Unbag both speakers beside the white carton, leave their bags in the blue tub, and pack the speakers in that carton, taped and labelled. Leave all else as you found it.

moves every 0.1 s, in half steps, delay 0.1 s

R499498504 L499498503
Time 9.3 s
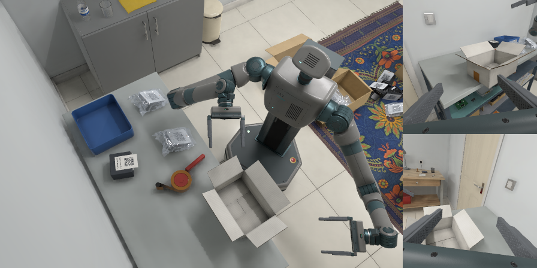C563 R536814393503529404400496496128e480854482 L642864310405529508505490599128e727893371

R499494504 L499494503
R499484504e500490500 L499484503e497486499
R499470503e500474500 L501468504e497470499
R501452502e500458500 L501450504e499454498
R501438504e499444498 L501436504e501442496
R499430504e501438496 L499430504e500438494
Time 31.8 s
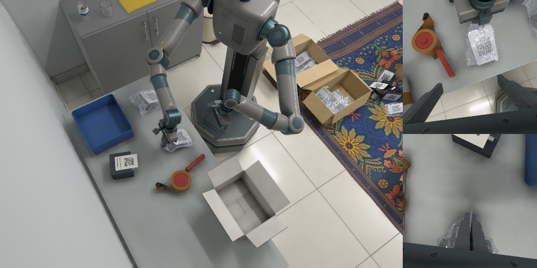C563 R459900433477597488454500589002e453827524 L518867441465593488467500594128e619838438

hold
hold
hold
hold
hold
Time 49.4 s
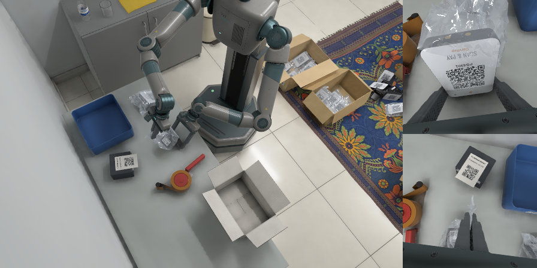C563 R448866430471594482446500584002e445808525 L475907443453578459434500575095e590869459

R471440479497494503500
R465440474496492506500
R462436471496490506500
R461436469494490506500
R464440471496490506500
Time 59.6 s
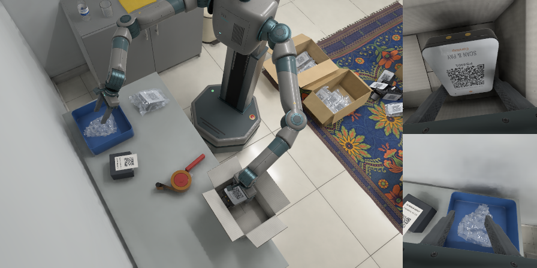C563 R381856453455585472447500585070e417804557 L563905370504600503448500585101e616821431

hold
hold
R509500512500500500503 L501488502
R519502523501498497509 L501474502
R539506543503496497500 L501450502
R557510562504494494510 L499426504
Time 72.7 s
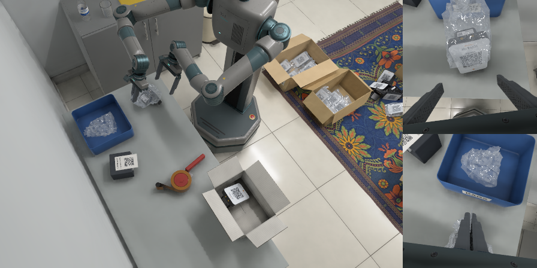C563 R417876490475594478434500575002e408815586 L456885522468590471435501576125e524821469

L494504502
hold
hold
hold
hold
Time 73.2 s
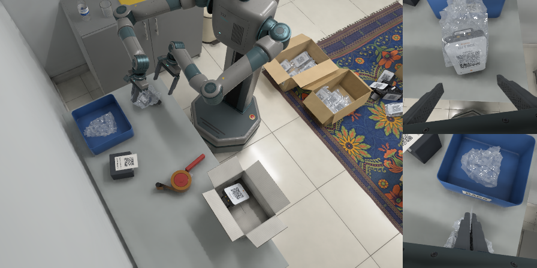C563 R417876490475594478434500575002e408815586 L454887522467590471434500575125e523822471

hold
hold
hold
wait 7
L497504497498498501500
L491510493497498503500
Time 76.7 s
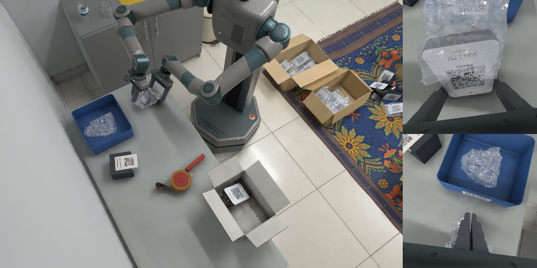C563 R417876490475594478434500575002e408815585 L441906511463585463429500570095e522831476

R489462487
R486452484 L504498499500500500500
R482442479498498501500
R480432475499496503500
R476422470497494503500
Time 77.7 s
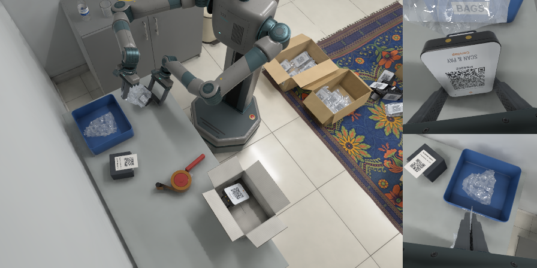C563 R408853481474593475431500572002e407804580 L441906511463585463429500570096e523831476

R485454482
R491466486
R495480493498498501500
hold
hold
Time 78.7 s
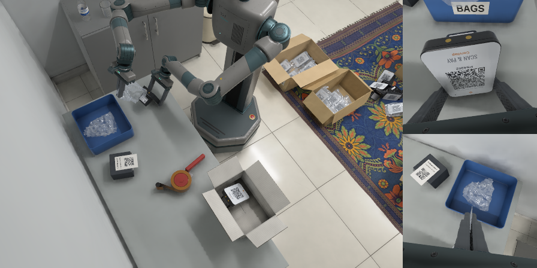C563 R405845477474593473429500570002e408799578 L441906511463585463429500570095e523831476

hold
hold
hold
hold
hold
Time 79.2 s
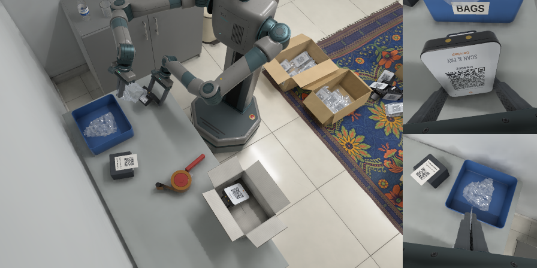C563 R405846477474593473429500570002e408799578 L441906511463585463429500570095e523831476

hold
hold
hold
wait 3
R491500499 L503490501
R478504497 L503482501
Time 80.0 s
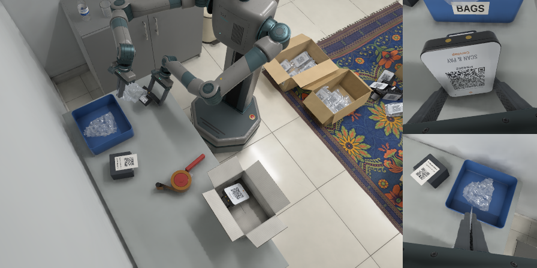C563 R405846477474593473429500570002e408799578 L441906511463585463429500570095e523831476

R449510495499504503500 L503464501500500500500
R424514491499506503500 L504448501501502497500
R396518489496514506500 L505430502504504494500
R380522486493522509500 L508420504509508488500
R376530488491528512500 L513414506514512480500
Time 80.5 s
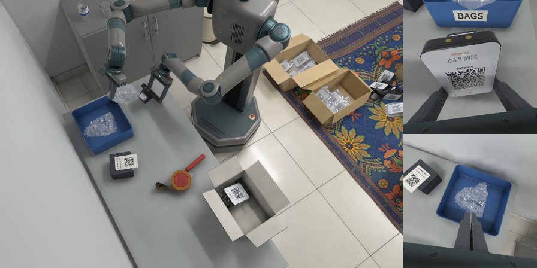C563 R392848476472592474432500573002e408800578 L441898511464586464430500571095e522827474

R385540489490530514500 L515412507518514474500
R409560490491526512500 L518410508523518468500
R433580492493520509500 L518410508524520468500
R459602492496512506500 L520408508526520465500
R476618492 L521408510526520465500
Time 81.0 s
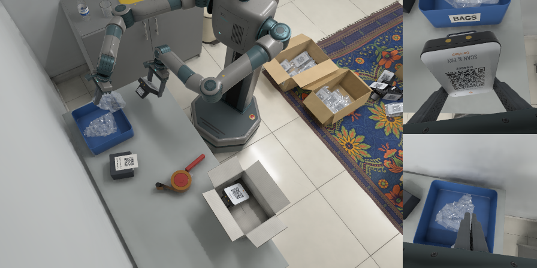C563 R372860474462589475446500584002e409805575 L444881513478596480439503579095e522816470

R484622491 L521406510526520465500
R483618489 L524408508526520467500
R477608485 L534410507523518470500
R472596481 L544414503520516474500e498444494
R467580480 L558424500514512480500e513440478
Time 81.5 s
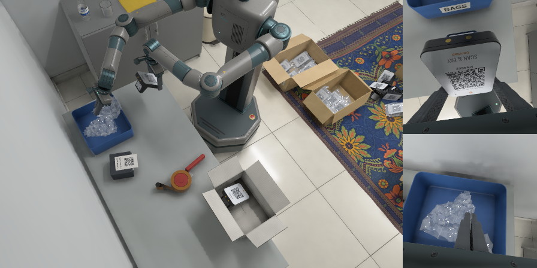C563 R367883471461589475447500585002e412816572 L448864514500600498450501587095e520806470

R467566478 L563436498510508488500e521444469
R473548484 L561454497e524466468
R483532487499500503540 L548470497503502497500
R491514493499500503540 L531482497
R497506499499500503540
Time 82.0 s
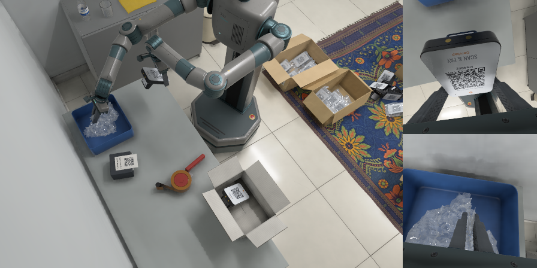C563 R361895467461589475447500585028e417822564 L458854514507600504455500589095e523797464

R500500500500500500528
hold
hold
R504494501
R507484502
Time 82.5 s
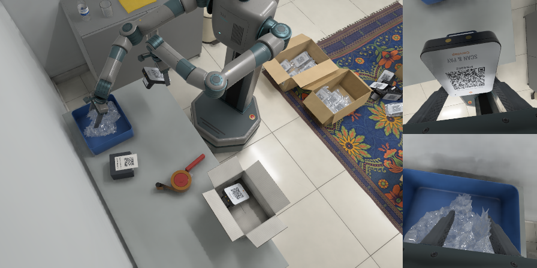C563 R360896467461589475447500585070e417822563 L459853514508600504455500589095e524796464

R508472504
R511446507
R513420508
R519392510
R521374511
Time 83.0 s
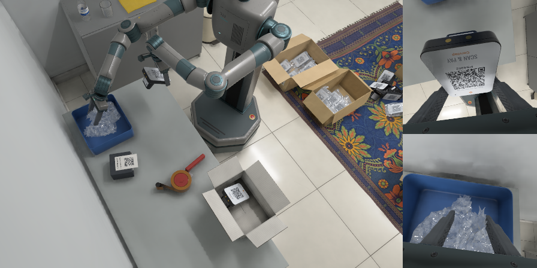C563 R362887468460588475447500585070e415820565 L459853514508600504455500589095e524796463

R522364513
R524360515e483430511
R522368513
R521384511
R516412509
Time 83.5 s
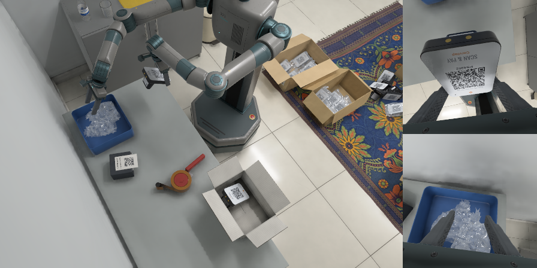C563 R365862470460588475447500585070e411807570 L459853514508600504455500589095e524796463

R512438509
R508464505
R505480502
R504490501
hold
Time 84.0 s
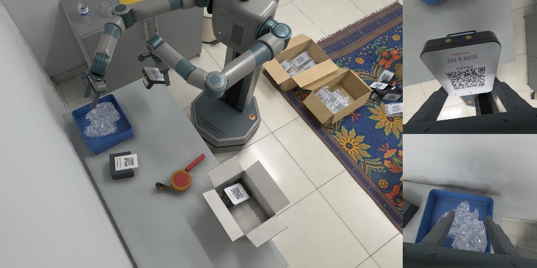C563 R367852471461589475447500585070e410801572 L459853514508600504455500589095e524796463

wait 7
B500501500
B501504500
B503509501
B506515501
B508522501
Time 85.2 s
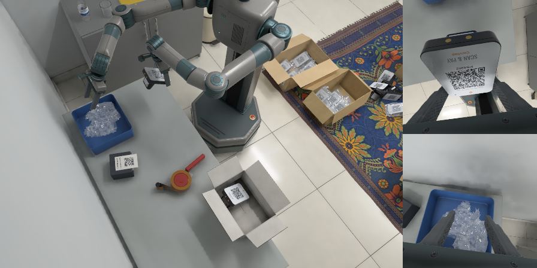C563 R368852470461589475447500585070e411801570 L460853513508600504455500589095e525796462

B509528501
B511533502
B513537502
B515542503
B516547503
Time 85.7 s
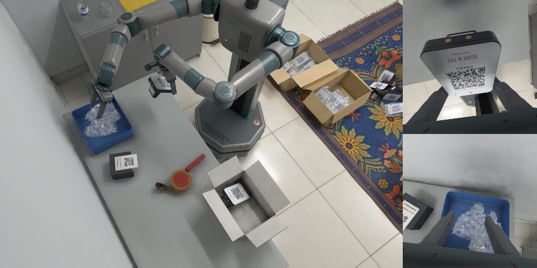C563 R377852455461589475446500584070e420801555 L470853498508600504454500589095e535796448

B517551503
B518555503
B520559504
B521563504
B522565504
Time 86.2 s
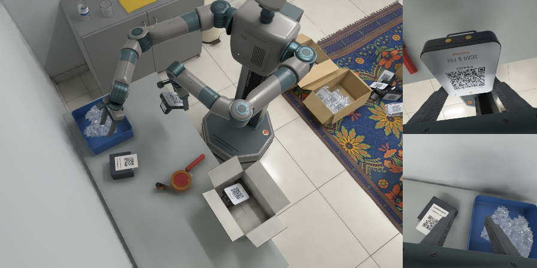C563 R395852429461589474445500584070e436801529 L486853473508600504453500588095e552796424

B523567504
B524569504
B524571504
B524572504
B524572504
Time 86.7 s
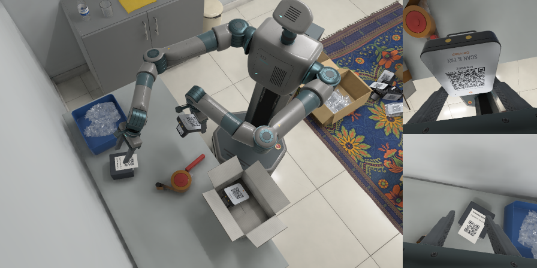C563 R417852394462589474444500583070e457801496 L509853440508600504452500588095e575796392

B525573504
B525572504
B524571504
B523569504
B523568504
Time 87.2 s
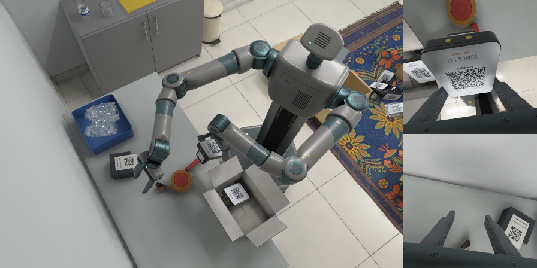C563 R442852359462589473443500582070e481801461 L533853405508600505450500587095e600796359

B522566504
B521563504
B520560504
B519556503
B518552503
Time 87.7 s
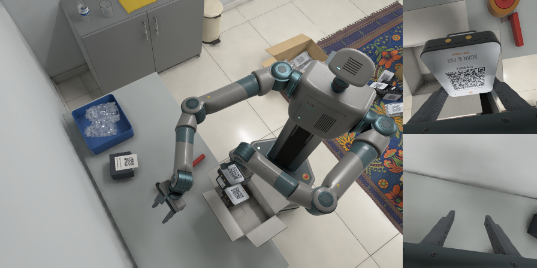C563 R466852327462589473442500581070e502801430 L556853375508600505449500586095e623796329

B517547503
B515543502
B513539502
B511534502
B509528502
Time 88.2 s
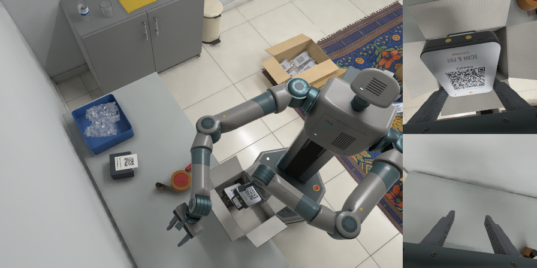C563 R482852304463589473441500581070e518801408 L571854353508600505448500586095e639796308

B508522501
L501496504498500501500 B506516501
B504510501
B501505500
hold
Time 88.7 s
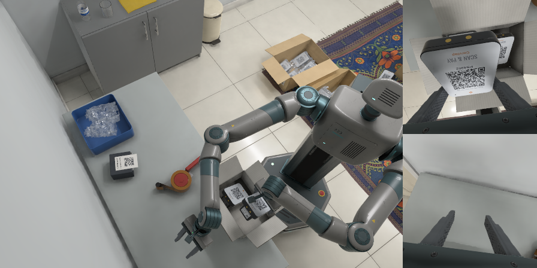C563 R490852294463589472441500580070e525801398 L579853344507600505448500585095e647796299

hold
hold
hold
hold
L504498499
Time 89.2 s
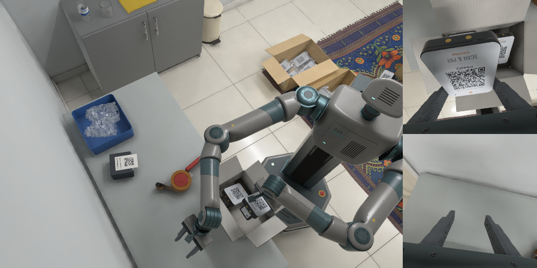C563 R490852295463589472441500581070e525801398 L579853344508600504448500585095e647796299

hold
hold
hold
hold
hold
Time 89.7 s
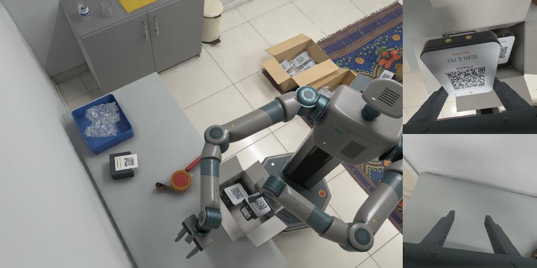C563 R490852294463589472441500581070e525801398 L579853344508600504448500585095e647796299

R506496511500496500497 L503506501
R510496526500492500500 L503518503
R513494553498484501496 L501542504
R517494577498476501489 L501566504
R520492601496468501500 L499588504
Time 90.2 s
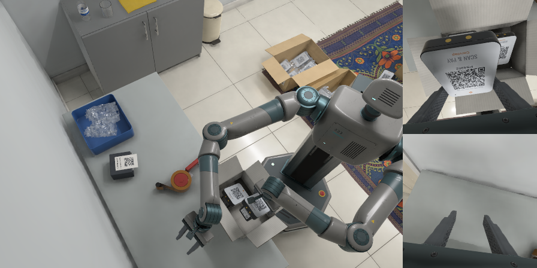C563 R491852299464588470437500577056e523802402 L579858344508600504448500585095e647798299

R526492618496462499493 L500602506501498502500
R528492630496458499500 L502608506
R530492636497458499493 L501608504
R531490638497456499500 L503604501
R533492639497456499493 L503600501
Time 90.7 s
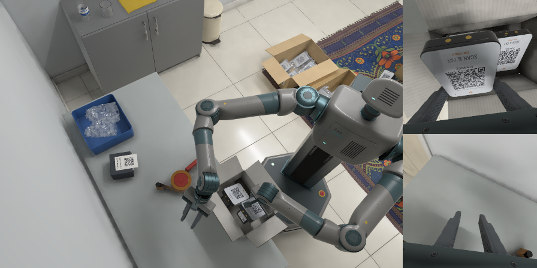C563 R495851322472587459419501559042e516803431 L578878345508600505447500585095e648810300

R532492640497456499500 L503594501
R532492640496456499493 L503588501
R532492640496456499500 L503578501
R532492640496456499493 L502568499
R532490640496454501500 L503552501
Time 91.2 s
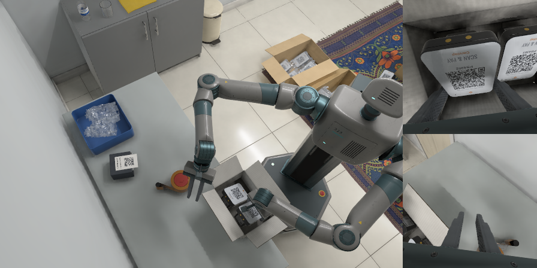C563 R500850350485586451405502532021e518801464 L578897345508600505447500585095e649821302

R532490641498454501493 L502540499
R532490641497456499500 L503526501
R532490641497456499494 L503518501500500500510
R532490641496456499500 L502508499498500501507
R532490640496456499493e567464608
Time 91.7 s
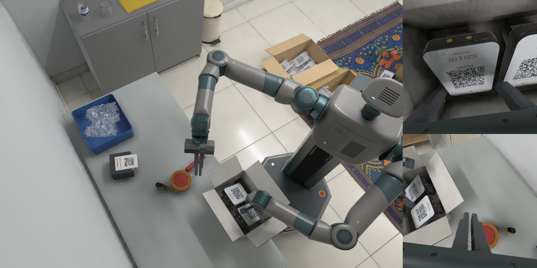C563 R506849377500585447400502503007e528795493 L578904345507600505447500585105e649825303

R530492630496460499500e563474590
R526492614496464499500e556480573 L504500501500500500500
R521494586497472499500
R516496560497480499500
R510496535500488500500 L502498499
